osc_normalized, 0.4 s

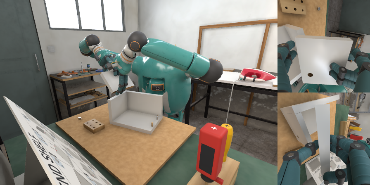R 460 -56 242, 12 70 -70, 7 70 71, 12, tips 0 -14 145, 12 15 146, -12 15 147. L 509 -31 230, -12 -70 -71, -12 -70 71, 120, tips 0 70 146, 12 -68 147, -12 -68 147. Base. Camera 1002 434 391, -80 -51 -32, -54 84 -3

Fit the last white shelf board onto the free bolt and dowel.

[0.000, 0.000, 0.000, 0.000, 0.000, 0.000, 1.00, 0.000, 0.000, 0.000, 0.000, 0.000, 0.000, 0.000, 0.000, 0.000, 0.026, 0.153, 0.153, 0.000, 0.000, 0.000, -0.91, 0.000, 0.000, 0.000, 0.000, 0.000, 0.000, 0.000, 0.000, 0.000, 0.000, 0.000, 0.000]
